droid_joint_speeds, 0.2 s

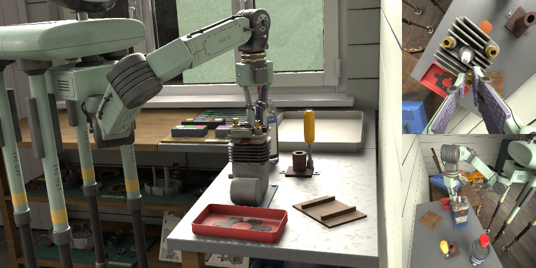R joints 32 116 -67 107 122 -102 114, 581 201 233, 0 0 -100, 51 86 -1, 12. Torso joints 614. Base. Camera 1313 -813 536, -65 71 -26, 75 66 -8

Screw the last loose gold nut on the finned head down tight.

[0.03, 0.05, -0.03, 0.01, 0.01, 0.08, 2.04, 0.93, 0.001, 0.000, 0.000, 0.00]
